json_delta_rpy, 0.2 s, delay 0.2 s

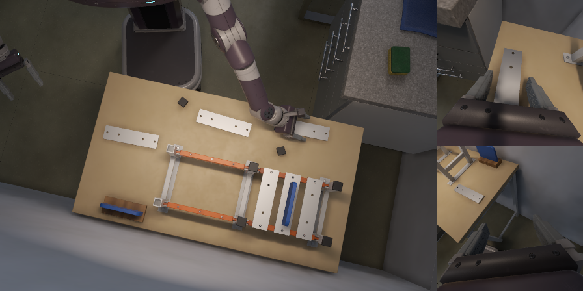R 393 -352 167, 64 30 -70, 42 -91 0, 94. L 535 581 29, 18 72 -67, 97 -24 0, 72. Base. Camera 781 271 1522, -13 0 -99, 4 100 0

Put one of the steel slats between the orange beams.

{"left": {"position": {"x": 0.0, "y": -0.3, "z": -0.4}, "rotation": {"roll": 0.0, "pitch": -0.2, "yaw": 0.0}}}
